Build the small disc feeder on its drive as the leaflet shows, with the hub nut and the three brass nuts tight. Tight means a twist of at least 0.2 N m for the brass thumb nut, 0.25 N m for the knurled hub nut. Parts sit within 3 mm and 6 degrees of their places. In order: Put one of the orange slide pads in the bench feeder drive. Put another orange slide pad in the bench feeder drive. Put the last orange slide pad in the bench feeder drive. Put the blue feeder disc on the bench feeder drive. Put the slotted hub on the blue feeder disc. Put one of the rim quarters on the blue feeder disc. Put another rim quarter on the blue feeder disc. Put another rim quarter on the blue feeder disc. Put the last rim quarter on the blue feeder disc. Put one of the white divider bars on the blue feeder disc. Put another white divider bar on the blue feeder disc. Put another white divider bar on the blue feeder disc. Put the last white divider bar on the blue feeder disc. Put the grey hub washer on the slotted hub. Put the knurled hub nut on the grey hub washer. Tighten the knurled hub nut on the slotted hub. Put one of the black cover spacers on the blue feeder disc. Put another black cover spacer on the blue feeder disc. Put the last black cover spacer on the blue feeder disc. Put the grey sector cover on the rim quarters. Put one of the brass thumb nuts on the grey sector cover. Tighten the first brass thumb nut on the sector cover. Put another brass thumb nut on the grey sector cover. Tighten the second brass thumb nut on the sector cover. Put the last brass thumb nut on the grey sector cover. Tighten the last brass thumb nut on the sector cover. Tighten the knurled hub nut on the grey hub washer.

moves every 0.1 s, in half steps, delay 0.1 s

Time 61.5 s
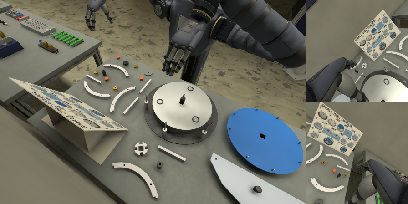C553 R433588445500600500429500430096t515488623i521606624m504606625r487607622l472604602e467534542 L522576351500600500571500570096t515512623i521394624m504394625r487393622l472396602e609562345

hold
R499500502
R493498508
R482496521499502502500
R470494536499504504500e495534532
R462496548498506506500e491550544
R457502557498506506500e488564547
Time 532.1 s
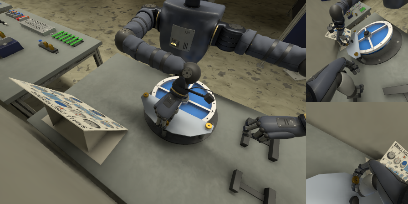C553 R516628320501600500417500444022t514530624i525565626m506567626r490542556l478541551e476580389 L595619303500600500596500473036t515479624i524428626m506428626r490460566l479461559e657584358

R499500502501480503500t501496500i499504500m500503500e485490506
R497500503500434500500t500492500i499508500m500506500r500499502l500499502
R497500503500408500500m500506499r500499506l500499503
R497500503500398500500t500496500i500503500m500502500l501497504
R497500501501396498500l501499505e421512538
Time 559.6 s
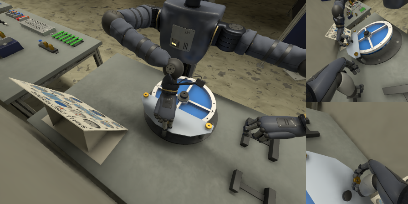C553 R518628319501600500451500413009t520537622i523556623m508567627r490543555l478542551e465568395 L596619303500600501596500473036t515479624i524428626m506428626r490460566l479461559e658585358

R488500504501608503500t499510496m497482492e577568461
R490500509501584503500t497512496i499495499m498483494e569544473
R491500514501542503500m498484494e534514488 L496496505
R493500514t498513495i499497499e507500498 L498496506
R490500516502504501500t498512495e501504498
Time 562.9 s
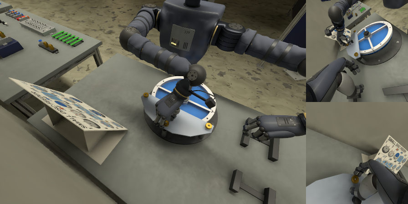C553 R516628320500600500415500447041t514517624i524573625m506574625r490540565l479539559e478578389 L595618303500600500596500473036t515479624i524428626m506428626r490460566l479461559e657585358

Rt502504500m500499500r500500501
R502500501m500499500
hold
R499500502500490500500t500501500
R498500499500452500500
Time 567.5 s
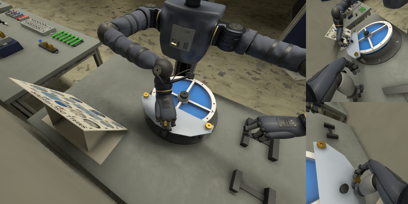C553 R518628320501600500507500400005t521540621i523555623m507566625r490543556l478542551e455577398 L596618303500600500596500473036t515479624i524428626m506428626r490460566l479461559e658585358

R487500502501540503500t497516492i499493497m499483493
R485500506501536503500 L494496504
R485500506501522503500t497514494 L494496504
Rt497512495i499492498
Rm497484494
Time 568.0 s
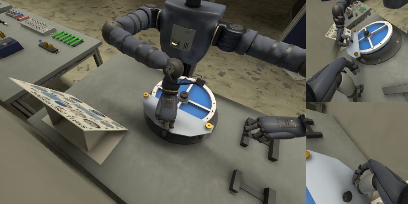C553 R518628319500600499482499402000t522546619i523556623m508564626r490543556l478542551e459575396 L595619302500600501596500473036t515479624i524428626m506428626r490460566l479461559e657585358

Rt496510496
R485502507502502501500t496509496i499493497m498485494
Rt494499500i500500499m499492496r500499502l501499502
R484504509502504501500t493484503i501510501m500502498r500498507l501499503
Rt492476504i501513501m500508499r500498505l501498507 L499498504
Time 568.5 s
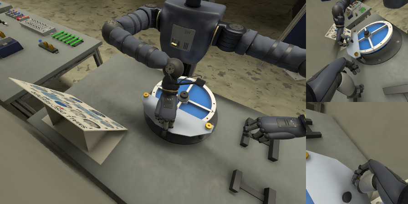C553 R518628319501600499481499402000t523546620i523558624m506565626r490542557l479541552e459575396 L595619302500600501596500473036t515479624i524428626m506428626r490460566l479461559e657585358

Rt490473505i501513502m500508500r500499503
Rt488474504r500500502l500499504
Rt496491501i500503500m500502500r500500502
Rt500501500r500500502l500500502
Rr500500502l500500501
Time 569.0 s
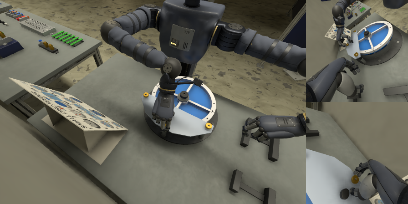C553 R516629320500600500479500402040t513517625i524572625m506573625r490540563l479539559e458575397 L595618303500600500596500473036t515479624i524428626m506428626r490460566l479461559e657585358

Rr500500502
R499498502500502500500t501501500
Rt501501500
R500500500
R500500500500490500500
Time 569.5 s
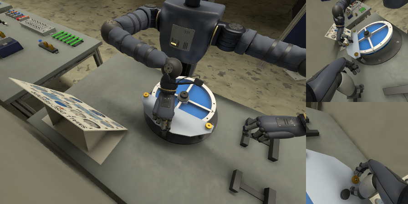C553 R516628320500600500479500402036t515521625i524572625m506573625r490540565l479539560e459575397 L595618303500600500596500473036t515479624i524428626m506428626r490460566l479461559e657585358

R500500500500458500500
R497500501500430500500
R496500501501420498500e463520521
R497500501501418498500
R500500500500416500500
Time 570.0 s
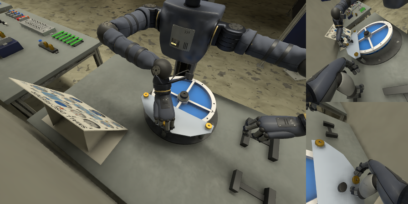C553 R516628320500600501529501404036t515521625i524572625m506573625r490540565l479539560e451579401 L595618303500600500596500473036t515479624i524428626m506428626r490460566l479461559e657585358

R499500497498428499500
R499498497499458497500
R499500502
hold
Rt500507500i500495500m500494500
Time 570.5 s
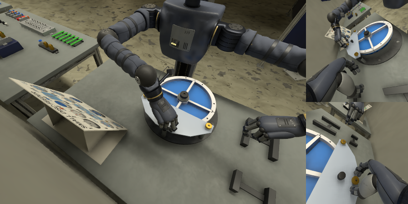C553 R516628320500600500565500424036t515521625i524572625m506573625r490540565l479539560e451585401 L595618303500600500596500473036t515479624i524428626m506428626r490460566l479461559e657585358

Rt500513500i500489500m500488500
Rt500513500i500489500m500488500
Rt500502499i499500500m500499499
R500500500t501510496i499499499m499496497r500500499l500500499
Rt502522492i498493497m499490495r500500497l501500497
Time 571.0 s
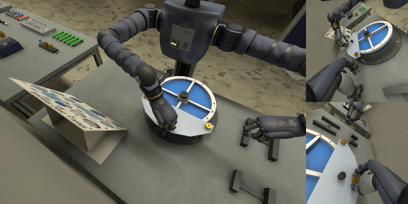C553 R516629320500600500565500424020t515530624i523565625m506566625r490540565l479539559e451585401 L595618303500600500596500473036t515479624i524428626m506428626r490460566l479461559e657585358

Rt503529488i498487495m499486494
Rr500500497l501500497
Rt503528488i499487496m500485494r500500497
Rl500500498
Rr500500497l500500498
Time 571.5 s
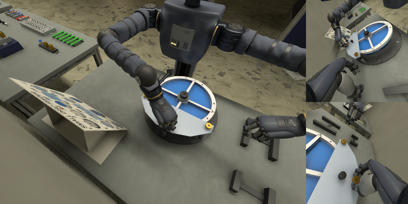C553 R516629320500600500565500424017t516532624i524562625m506565625r491540561l479539555e451585401 L595618303500600500596500473036t515479624i524428626m506428626r490460566l479461559e657585358

Rt501528488l500500498
hold
R500498500500504500500r499501498l500501498
R500498500500518500500
R501498498500530500500t501527489i497489496
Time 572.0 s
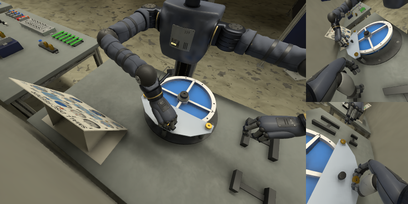C553 R516629320500600500561500420017t516532624i525562625m507565625r490541557l479540552e450584401 L595618303500600500596500473036t515479624i524428626m506428626r490460566l479461559e657585358

R501498498499536502500t501524491i497491497m499486495r500501499l500501499
R501498498499538502500t502523491i498492497m499487495e504468499
R499498497500538500500t504526489i498490496m499485493r500502499l500501499
R497498497500538500500t506528488m499483492
R497498497500540500500
